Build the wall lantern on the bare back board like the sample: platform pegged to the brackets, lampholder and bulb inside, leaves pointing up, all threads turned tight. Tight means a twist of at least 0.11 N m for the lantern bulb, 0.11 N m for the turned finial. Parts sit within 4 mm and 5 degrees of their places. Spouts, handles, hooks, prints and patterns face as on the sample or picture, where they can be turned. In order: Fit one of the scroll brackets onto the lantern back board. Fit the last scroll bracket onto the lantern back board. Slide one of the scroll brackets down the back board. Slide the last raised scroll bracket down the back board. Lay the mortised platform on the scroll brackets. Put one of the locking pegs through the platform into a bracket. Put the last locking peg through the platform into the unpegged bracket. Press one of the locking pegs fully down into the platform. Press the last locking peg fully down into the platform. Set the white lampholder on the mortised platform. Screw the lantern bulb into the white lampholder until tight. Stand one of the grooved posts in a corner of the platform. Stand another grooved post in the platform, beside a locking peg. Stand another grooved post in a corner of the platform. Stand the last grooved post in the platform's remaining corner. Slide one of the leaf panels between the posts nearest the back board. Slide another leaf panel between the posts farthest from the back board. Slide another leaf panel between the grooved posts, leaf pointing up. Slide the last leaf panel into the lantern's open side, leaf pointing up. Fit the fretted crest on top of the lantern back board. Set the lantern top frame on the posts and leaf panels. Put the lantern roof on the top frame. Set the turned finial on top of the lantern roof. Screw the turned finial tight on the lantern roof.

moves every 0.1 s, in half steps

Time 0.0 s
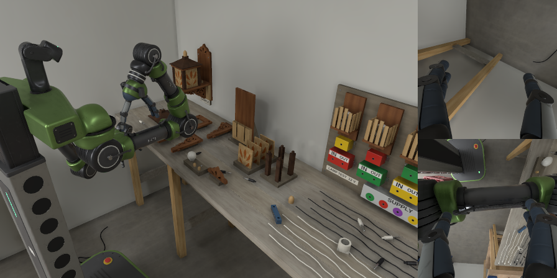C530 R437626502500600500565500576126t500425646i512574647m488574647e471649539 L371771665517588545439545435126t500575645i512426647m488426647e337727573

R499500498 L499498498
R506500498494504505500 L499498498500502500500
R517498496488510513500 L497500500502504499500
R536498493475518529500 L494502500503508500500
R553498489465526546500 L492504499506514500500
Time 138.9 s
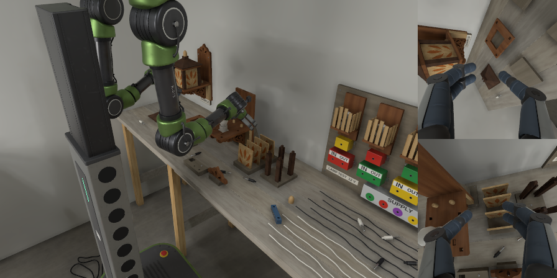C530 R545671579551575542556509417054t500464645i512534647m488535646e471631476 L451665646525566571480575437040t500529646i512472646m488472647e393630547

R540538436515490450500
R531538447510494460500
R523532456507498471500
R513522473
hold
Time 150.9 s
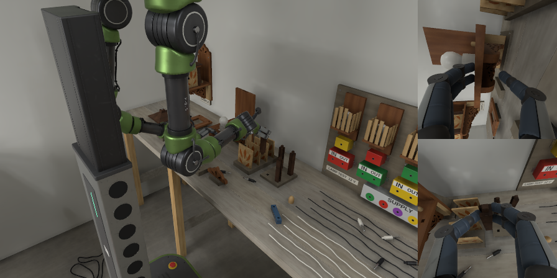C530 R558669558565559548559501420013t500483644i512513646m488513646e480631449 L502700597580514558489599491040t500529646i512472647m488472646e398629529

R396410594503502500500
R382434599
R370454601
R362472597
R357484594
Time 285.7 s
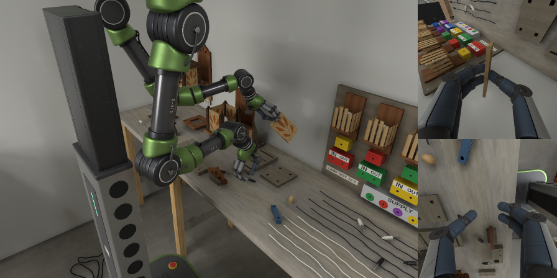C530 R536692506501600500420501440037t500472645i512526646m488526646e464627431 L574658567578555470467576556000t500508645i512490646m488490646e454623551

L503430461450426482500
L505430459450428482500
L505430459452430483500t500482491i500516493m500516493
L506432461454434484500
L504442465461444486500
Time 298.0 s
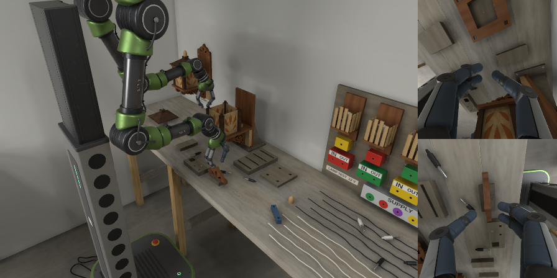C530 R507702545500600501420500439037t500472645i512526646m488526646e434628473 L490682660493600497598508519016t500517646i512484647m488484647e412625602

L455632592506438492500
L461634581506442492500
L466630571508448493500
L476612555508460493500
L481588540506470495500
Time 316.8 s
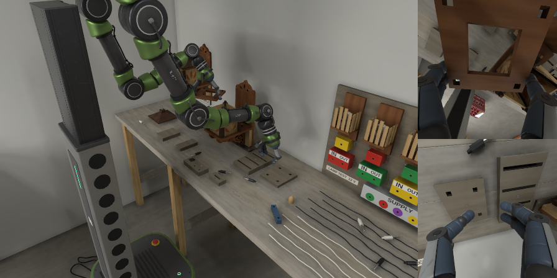C530 R567703556502597526441480578045t500468645i512531646m488531647e484624511 L495654628501600501591499459126t500577644i512429645m488429645e407628594

L548450343497578500500
L564482356497574500500
L571508376499566498500
L559532412499550498500
L540540448499534498500
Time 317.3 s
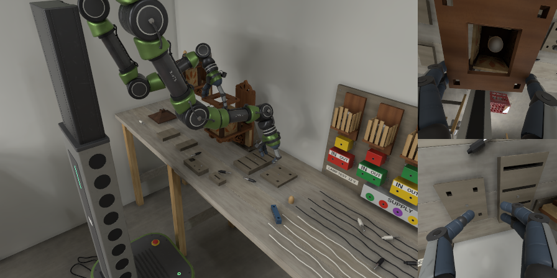C530 R567703556502597526441480578045t500468645i512531646m488531647e484624511 L505652605501600500566500425126t500577644i512429645m488429645e416626591

L519534476
hold
hold
hold
hold
hold
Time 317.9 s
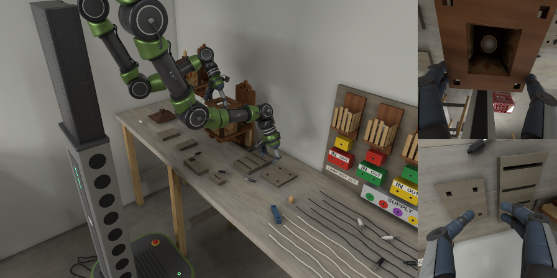C530 R567703556502597526441480578045t500468645i512531646m488531647e484624511 L508657602502600500560499420126t500577644i512429645m488429645e417626591

hold
hold
L498498501
Lt500459508i500530504
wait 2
L498508501500500497500
L497518503
L496524501500502497500
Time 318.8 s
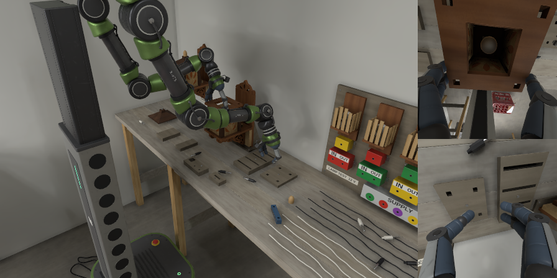C530 R567703556502597526441480578045t500468645i512531646m488531647e484624511 L508657603502600500560498420126t500577644i512429645m488429645e417626591

L496522501
L497514500
hold
hold
hold
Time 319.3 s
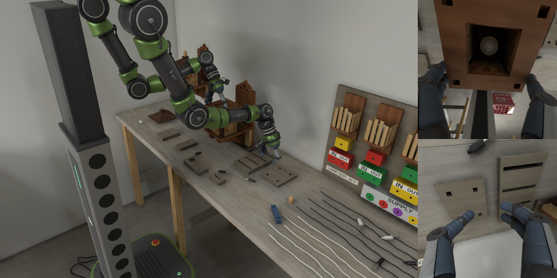C530 R567703556502597526441480578045t500468645i512531646m488531647e484624511 L508660603503600499560498420126t500577644i512429645m488429645e416626591

hold
hold
L497508500
L497516500
L497524500500500500500
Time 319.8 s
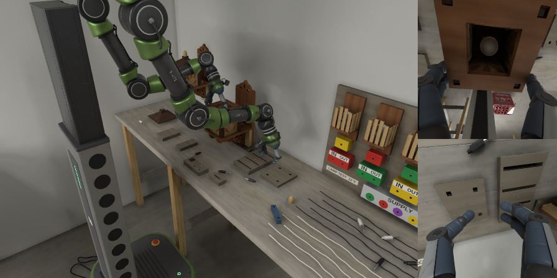C530 R567703556502597526441480578045t500468645i512531646m488531647e484624511 L508662603503600499560498420126t500577644i512429645m488429645e416626591

L497526500
hold
L497520500498500501500
Lt500461508i500535505m500535505
hold
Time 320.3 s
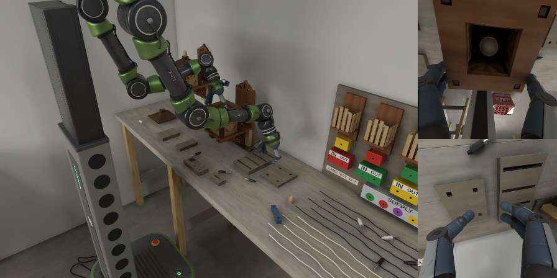C530 R567703556502597526441480578045t500468645i512531646m488531647e484624511 L508662603503600499560497420126t500577644i512429645m488428645e416626591

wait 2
L497512500t500471508i500526505m500526505
L497502500t500490504i500509503m500509503
L497490500t500501500i500499500m500499500
L497478500t500502500i500498500m500498500
L497468500t500503499i500497500m500497500
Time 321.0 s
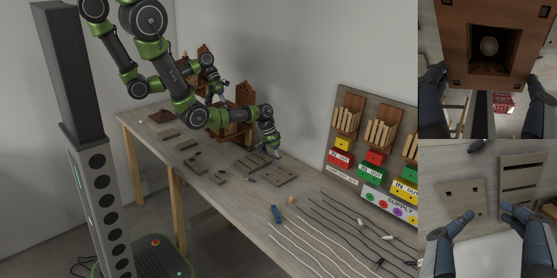C530 R567703556502597526441480578045t500468645i512531646m488531647e484624511 L508662603502600499560498420126t500580643i512427645m488427645e416626591

L496462498t500503498i500496500m500496500
L496470498t500508494i500489495m500489495
Lt500504497i500492496m500492496
Lt500502499
Lt500499501i500498499m500499499
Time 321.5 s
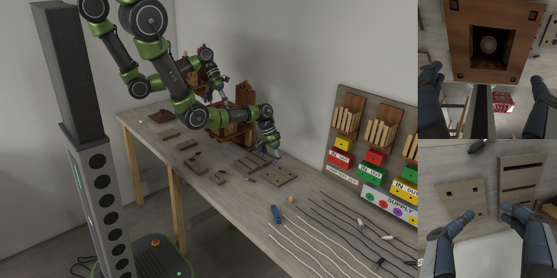C530 R567703556502597526441480578045t500468645i512531646m488531647e484624511 L508657603503600499560497420126t500585639i512417641m488417641e417626591

hold
hold
L474494501t500495503i500504502m500502502
L446490504t500487506i500512506m500510506
L408492513
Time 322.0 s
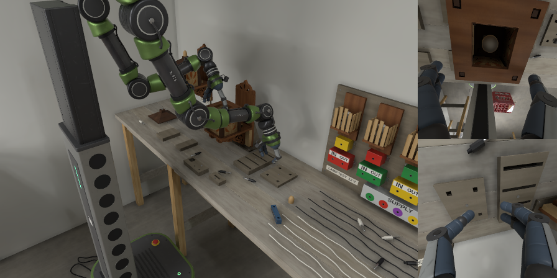C530 R567703556502597526441480578045t500468645i512531646m488531647e484624511 L507657603503600499560497420126t500583641i512418642m488418642e415626591

L379498522t500489503i500510504m500512504
L360514536500498500500t500489501i500509502m500511502
L354530548500494500500t500488500i500513500m500513500
L358550561501486502500t500488500i500512500m500511500
L365564570500476503500t500489500i500511500m500511500
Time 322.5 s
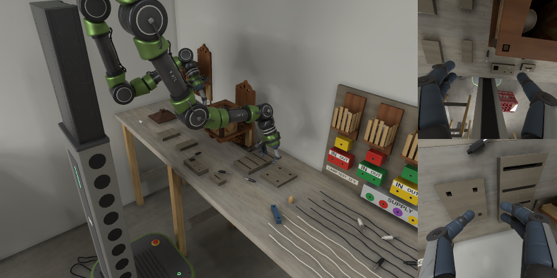C530 R567703556502597526441480578045t500468645i512531646m488531647e484624511 L481660610503600499562497421106t500561646i512438647m488438647e396631586

L376576577500468503500t500489500i500512500m500511500
L383582582500462503500t500489500i500512500m500511500
L390588586501460502500t500489500i500512500m500511500
L394590591501458502500t500489500i500512500m500511500
L398592596501456502500t500489500i500512500m500512500
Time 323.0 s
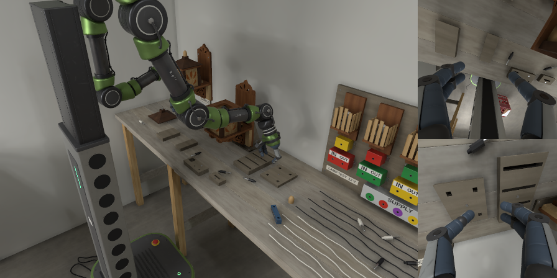C530 R567703556502597526441480578045t500468645i512531646m488531647e484624511 L461673625503600499577497436077t500547646i512453647m488452647e383631577

L403592599501454502500t500490500i500511500m500512500
L407592603501452502500t500492499i500506500m500506500
L411590608501452502500t500498500
L415588613501450502500t500493499i500506499m500506499
L419586617503448503500t500484497i500513498m500514498
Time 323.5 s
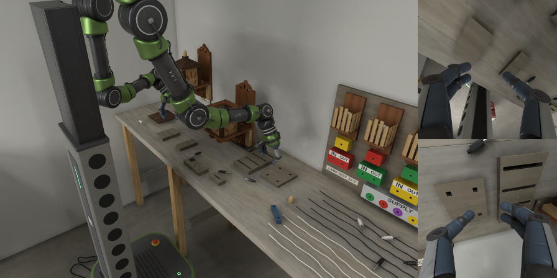C530 R567703556502597526441480578045t500468645i512531646m488531647e484624511 L442693646503600499594497465054t500535645i512465647m488464647e384631576

L420582621503446503500t500501500i500501500m500502500
L425576627503444503500t500505501
L427568633501442502500m500494501
L434560641501440502500
L439546647501438502500
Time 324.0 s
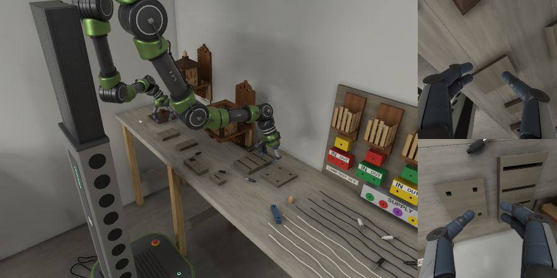C530 R567703556502597526441480578045t500468645i512531646m488531647e484624511 L428707670502600499600498501051t500535646i512466646m488467647e388631589

L445532655501436504500m500499500
L454510658501434504500
L463490660501434502500
L474470654501440502500
L483456643501446502500
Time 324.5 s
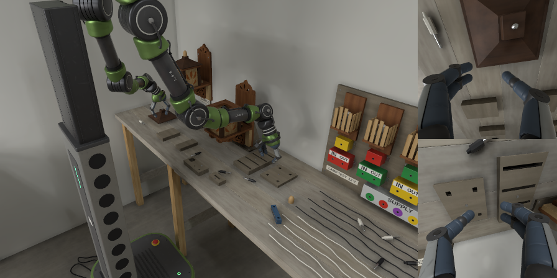C530 R567703556502597526441480578045t500468645i512531646m488531647e484624511 L420711697501600499592500539052t500535646i512466646m488466647e391626612

L489452617501458502500
L496456590501470502500
L499470554503482500500
hold
hold
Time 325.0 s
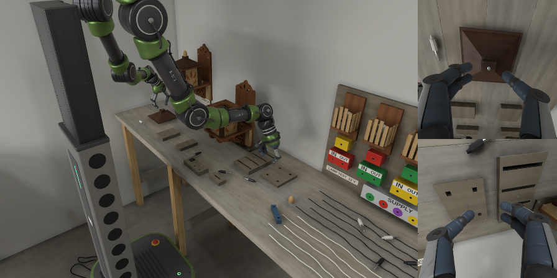C530 R567703556502597526441480578045t500468645i512531646m488531647e484624511 L418704717500600500580500560052t500535646i512466646m488466647e392620625

hold
hold
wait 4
L499496496
hold
hold
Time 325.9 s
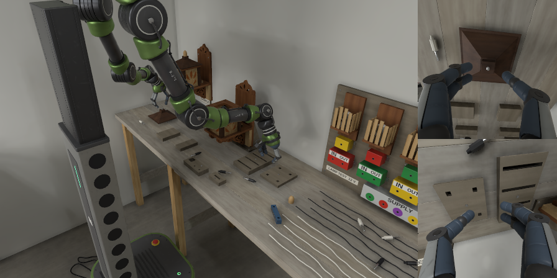C530 R567703556502597526441480578045t500468645i512531646m488531647e484624511 L418703718500600500580500560052t500535646i512466646m488466647e392620625

L500498497
hold
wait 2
L502518496t500495500i500505500m500505500
L505538496
L505552496t500495500i500505500m500505500
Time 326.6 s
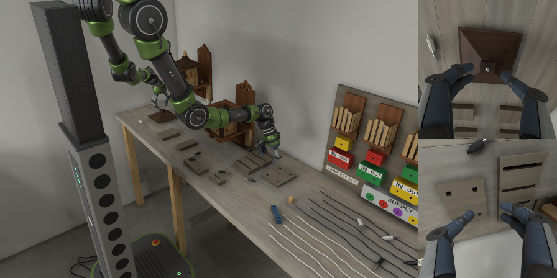C530 R567703556502597526441480578045t500468645i512531646m488531647e484624511 L418705717500600500580500560047t500532646i512469647m488469647e393620626

L502552496t500494500i500505500m500505500
L499538496t500494500i500505500m500505500
L499520496500500500500t500494500i500505500m500505500
Lt500494500i500505500m500505500
Lt500494500i500505500m500505500
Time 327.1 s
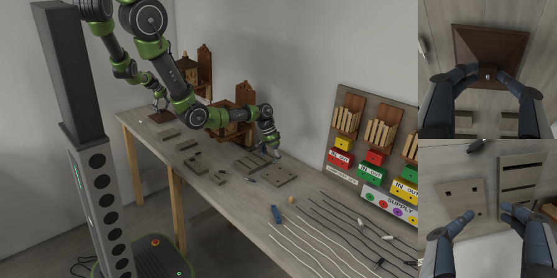C530 R567703556502597526441480578045t500468645i512531646m488531647e484624511 L419713717500600500580500560032t500524646i512475647m488475647e393617630

L500498497t500494500i500505500m500505500
Lt500500499i500505500m500505500
Lt500494498i500504499m500504499
Lt500482492i500513495m500513495
Lt500470486i500520492m500521492
Lt500468483i500523490m500523490
Lt500469485
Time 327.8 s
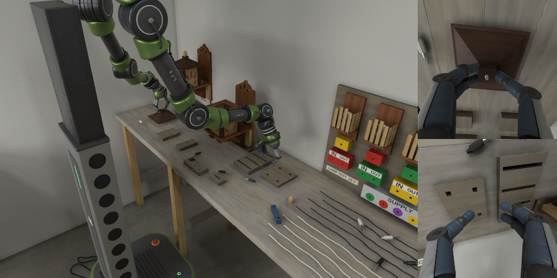C530 R567703556502597526441480578045t500468645i512531646m488531647e484624511 L419713717500600500580500560023t500520644i512479646m488479646e393617630

Lt500470485m500524490
L499494498
L499478498
L499460496
L497442487
L494434471
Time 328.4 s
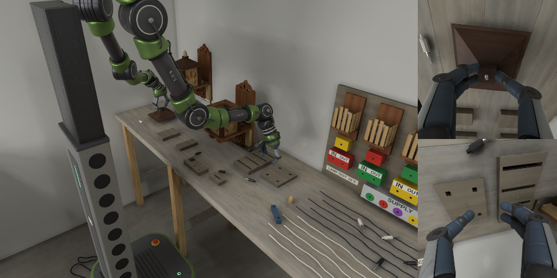C530 R567703556502597526441481578045t500468645i512531646m488531647e484624511 L419709717500600500580500560023t500520644i512479646m488479646e393619627

L492424438500504500500
L496418406500510500500
L505412377500520500500
L518406361500530500500
L534404355501536502500
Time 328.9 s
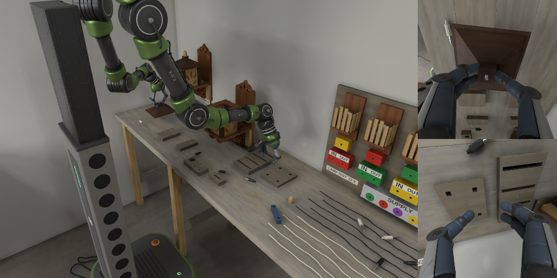C530 R567703556502597526441481578045t500468645i512531646m488531647e484624511 L419694701500600500584500554023t500520644i512479646m488479646e390628606

L547402355498540501500t500471486i500524490
L559404360498542501500
L567404363498544501500
L577406368500544500500
L582408372500544500500
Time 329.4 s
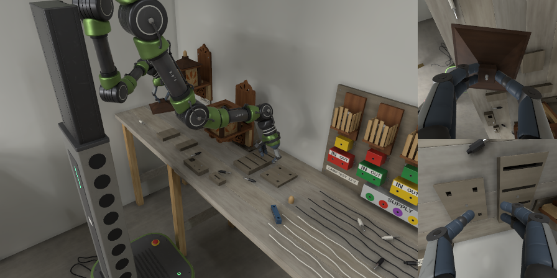C530 R567703556502597526441480578045t500468645i512531646m488531647e484624511 L430676674499600501596501529023t500520644i512479646m488479646e388631587

L591408375499546498500
L596410378497546500500
L601412382497546500500
L607414385498546501500
L612416388500546500500
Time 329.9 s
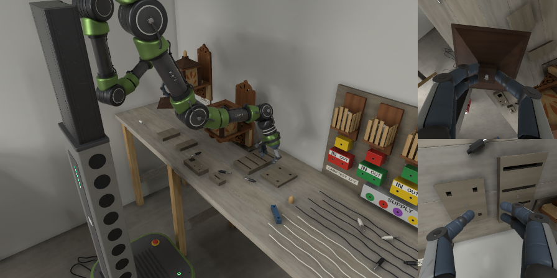C530 R567703556502597526441480578045t500468645i512531646m488531647e484624511 L448660651499600501600501500023t500520644i512479646m488479646e387631582

L618418391499548498500
L623420395499548498500
L627422396499548498500
L633426400499548498500
L638432403499550498500
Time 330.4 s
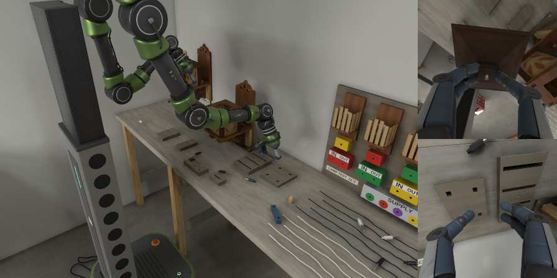C530 R567703556502597526441480578045t500468645i512531646m488531647e484624511 L468646634499600502596502473023t500520644i512479646m488479646e396631588

L643438406499552498500
L647444411500554500500
L651454415500556500500
L652468420500556500500
L644490432499556498500
